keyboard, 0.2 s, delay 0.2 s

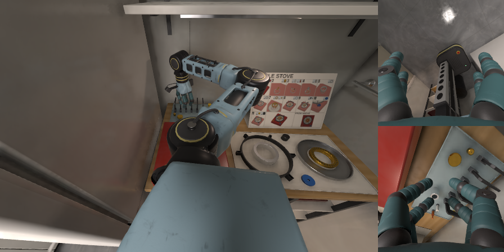R -19 409 581, 9 100 5, -47 0 88, 24, tips 19 -20 131, 19 20 131, -19 20 131, -19 -20 131. L -161 262 -524, 4 100 -7, -76 7 65, 112, tips 19 66 131, 19 -66 131, -19 -66 131, -19 66 131. Base. Head -83 45. Camera 1395, 0 71 70, 100 0 0

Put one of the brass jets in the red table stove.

R> a12 f12 w5 i1 e16 l1
